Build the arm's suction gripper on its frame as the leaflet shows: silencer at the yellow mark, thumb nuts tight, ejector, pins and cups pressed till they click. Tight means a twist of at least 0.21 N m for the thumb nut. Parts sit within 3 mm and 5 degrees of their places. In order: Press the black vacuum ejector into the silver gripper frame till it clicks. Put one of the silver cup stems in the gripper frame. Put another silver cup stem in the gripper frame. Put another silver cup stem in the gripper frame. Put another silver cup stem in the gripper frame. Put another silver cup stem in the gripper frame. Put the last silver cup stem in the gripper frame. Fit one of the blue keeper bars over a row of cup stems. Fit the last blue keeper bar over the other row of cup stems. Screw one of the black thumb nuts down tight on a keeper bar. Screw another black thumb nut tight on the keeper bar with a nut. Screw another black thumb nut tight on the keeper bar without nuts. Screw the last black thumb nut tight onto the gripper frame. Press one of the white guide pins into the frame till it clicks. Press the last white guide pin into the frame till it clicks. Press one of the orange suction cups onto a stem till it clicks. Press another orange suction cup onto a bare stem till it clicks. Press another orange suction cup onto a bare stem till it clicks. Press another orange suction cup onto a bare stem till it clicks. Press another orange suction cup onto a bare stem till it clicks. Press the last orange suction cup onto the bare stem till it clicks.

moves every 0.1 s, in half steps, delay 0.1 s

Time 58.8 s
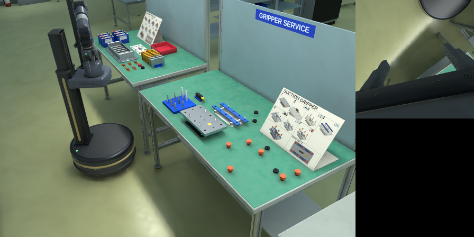C533 R344701733500600500503500600110e321623812

hold
R500494500
R500480500e500482500
R499464502e500464500
R501454503e500456500
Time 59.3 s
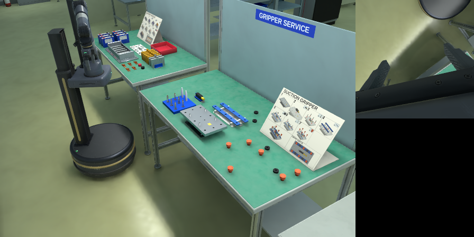C533 R344698733500600500503500600110e321622812

R502456501e500458500
R500462500e501460498
R500474500e501466498
hold
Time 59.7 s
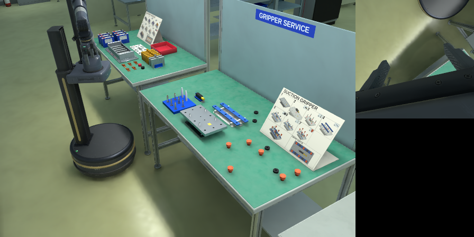C533 R344689733500600500503500600110e321612812

hold
hold
hold
hold
B500499500
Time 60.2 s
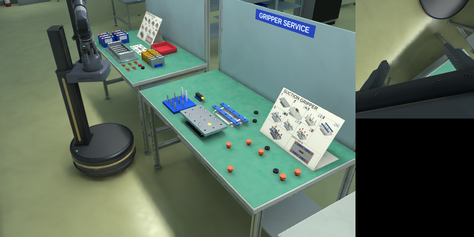C533 R344689733500600500503500600110e321610812

B501496501
B503491503
B505486505
R501500498 B507481507
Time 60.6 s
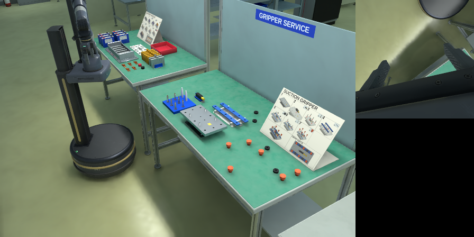C533 R345688731500600500502500600110e322610810

B509476509
B510471511
B512466512
B514462513
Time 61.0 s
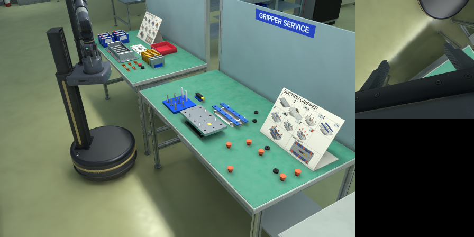C533 R351688722500600500500500600110e326610801

B515458515
B516454517
B518450518
B520446520
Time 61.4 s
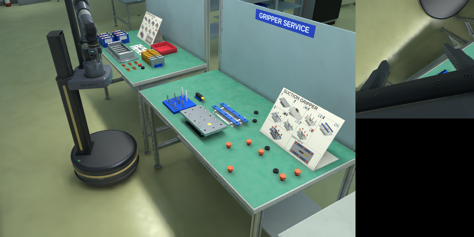C533 R362689706500600500495500600110e334610783

B520444520
B521441521
B523437523
B524435524
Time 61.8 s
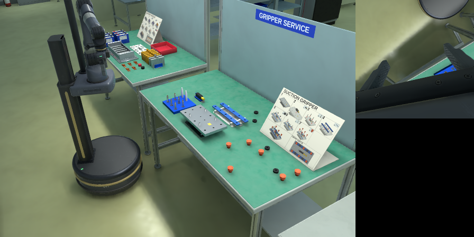C533 R381688683500600500488500599110e345610761

B524435523
B525433524
B525432525
B525432525
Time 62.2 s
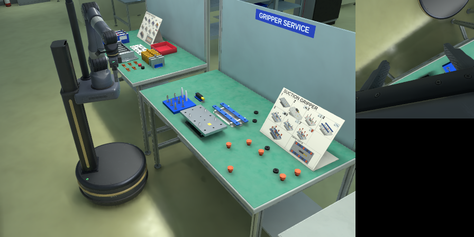C533 R403689659500600500481500598110e361610735

B525431525
B526431525
B525433524
B524434524
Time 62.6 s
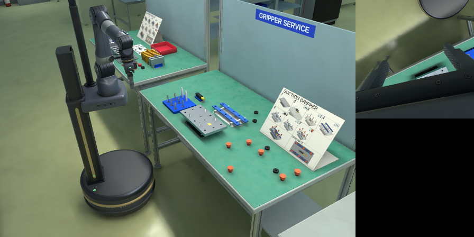C533 R424689640500600500474500597110e379610709

B524434524
B523437523
B523438522
B521441521
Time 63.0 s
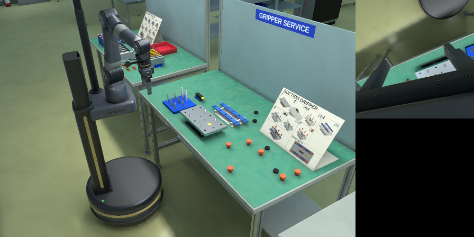C533 R448689620500600500467500594110e398610687

B521443520
B519446519
B518450518
B517454517
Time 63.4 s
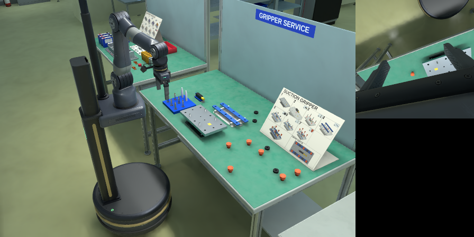C533 R472689603500600500461500592110e416610668

B516458516
B513462514
B511467511
B510472510
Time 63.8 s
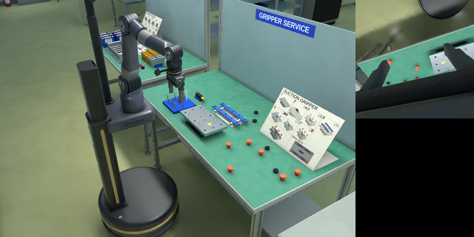C533 R487689594500600500457500590110e430610655

B509476509
B507481507
B505486505
B503492503
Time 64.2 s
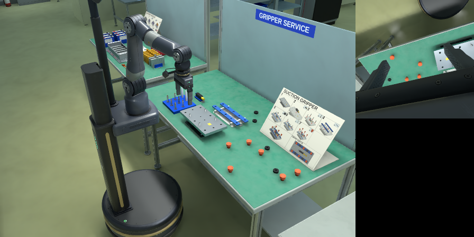C533 R498689588500600500454500589110e439610647

hold
hold
hold
hold
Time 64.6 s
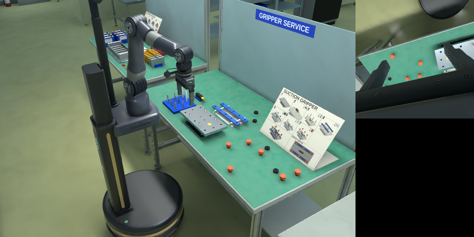C533 R499688588500600500454500589110e440610646

hold
R505514535500510500460
R509530573500518500460
R512536593500524500460
R514538594500526500460
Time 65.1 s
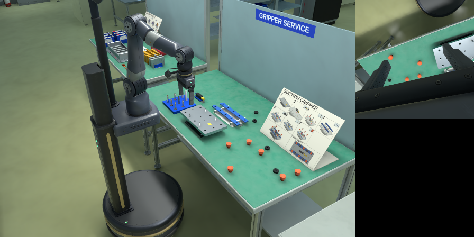C533 R500692596500600500460500592101e439610649

R514540596500526500460
R514540596500524500461
R513540598503524499500
R513540598503526499500
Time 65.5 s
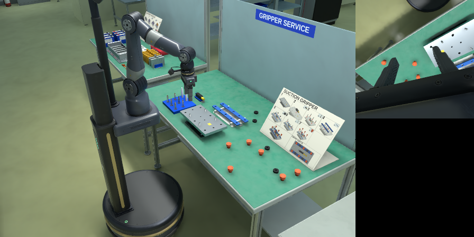C533 R503700614500600499477501597069e435609655

R514538596500526500500
R514540596500524500500
R516542596503526499500
R516540596503526499500
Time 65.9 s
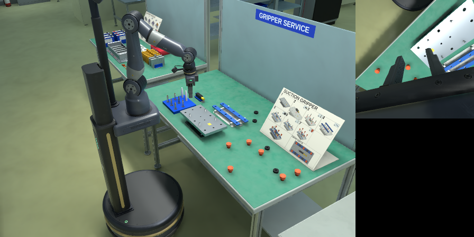C533 R506710638499600499498501600044e436609657

R514540596503526499500
R514540596503524499500
R516540596500524500500
R515540598500526500500
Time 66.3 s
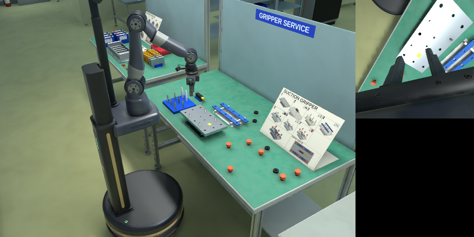C533 R509719659500600500518500598044e441609660

R516538596503526499500
R516540596503526499500
R516540594502526501500
R516540596502526501500
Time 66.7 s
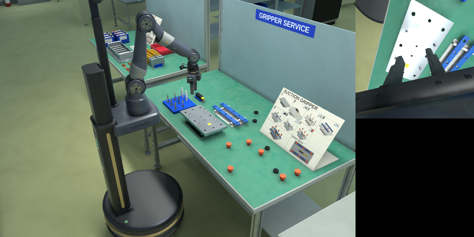C533 R512728681500600499537501593044e452612666

R516540596503524499500
R516542596503524499500
R516542596502526501500
R517542597500526500500
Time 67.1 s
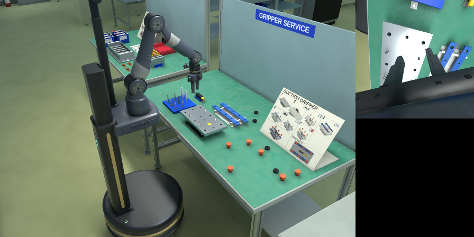C533 R515736699500600499552501586044e462617677

R516542594501524498500
R514544594503524499500
R514544594503526499500
R515544592503524499500
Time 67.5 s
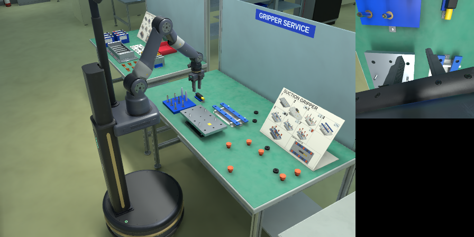C533 R519745721500600499568501574044e471626691

R514548594502524501500
R514550589500524500500
R514554587501524498500
R513556579503520499500
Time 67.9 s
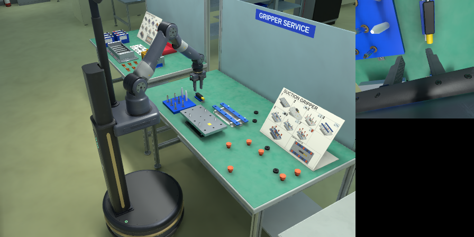C533 R522757744499600499582501558044e477638705

R508552556503514499500
R504544531503510499500
R502530511
R501516503
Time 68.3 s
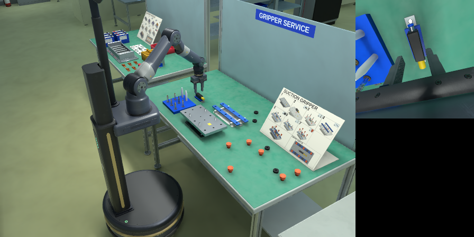C533 R524768756500600499588500548044e481650715

R501506498
hold
hold
hold
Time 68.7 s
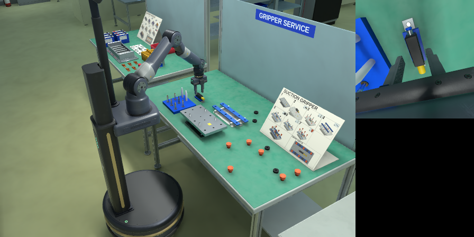C533 R524772757500600500588500547044e481652715

hold
hold
R499496496
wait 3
R499514502
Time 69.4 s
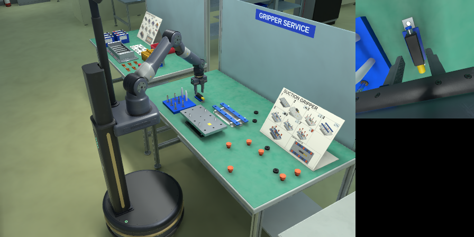C533 R524771757500600500588500547044e481652715

R499532504
R499538502
R502530501500500500500
R500518500
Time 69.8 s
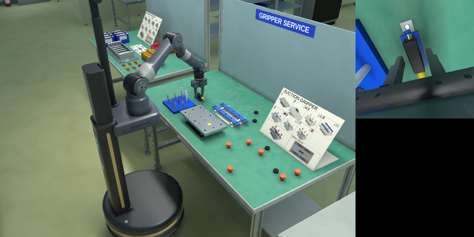C533 R525778758500600500588500547044e483656717

hold
hold
hold
R499498497500500500460
R499498497500500500460
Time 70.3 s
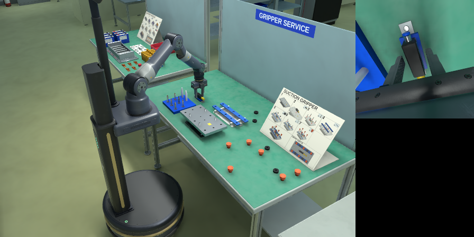C533 R525779758500600500588500547044e484658718

R499498497500500500460
R499498497500500500466
hold
hold
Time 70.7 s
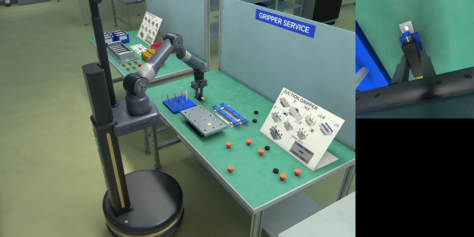C533 R525779758500600500588500547023e484658718

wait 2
R499472497
R500444494
R498422474
R500418451
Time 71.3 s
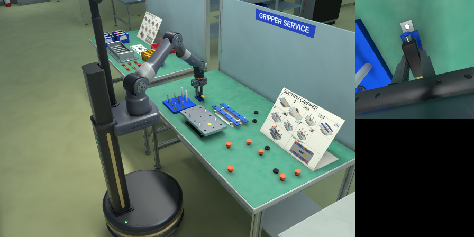C533 R525774758500600500588500547023e482654716

R499440422
R498468400
R499480392
R500482388
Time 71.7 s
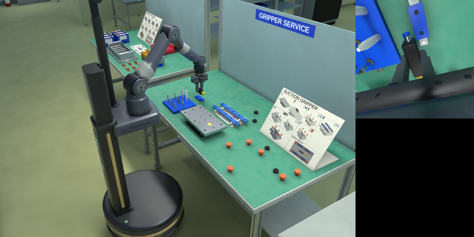C533 R524762745500600500588500547023e479640705

R498482387
R498484389
R498484389
R498484389
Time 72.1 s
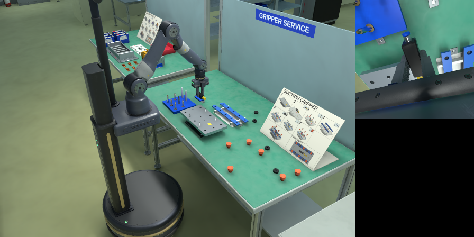C533 R524758718500600500588500547023e479632692

R500482390
R500482390
R499484392
R498486389
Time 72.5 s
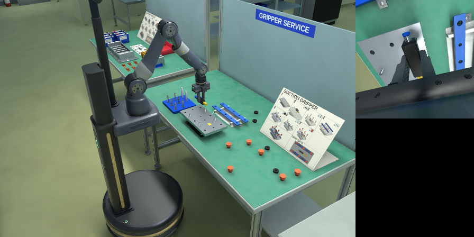C533 R524754694500600500588500547023e478626678

R498496394
R501510399
R500532432
R500546468
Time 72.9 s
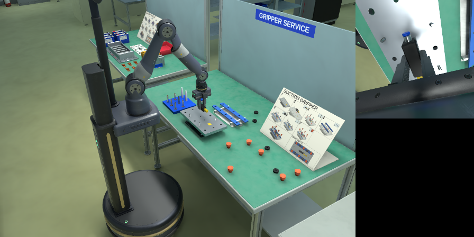C533 R524753671500600501588500547023e477624666

R499538491
R499520497
R498508499
hold
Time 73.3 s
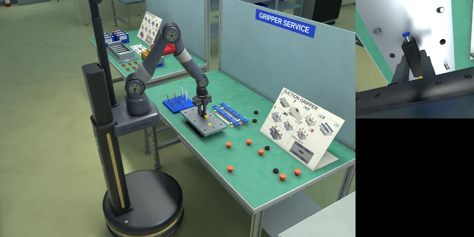C533 R524761666500600500588500547023e483628664

hold
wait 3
R499498502
hold
R499500502
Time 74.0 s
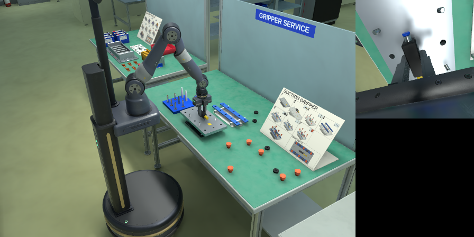C533 R524762667500600500588500547023e483628664

hold
hold
R502508501
R503516503
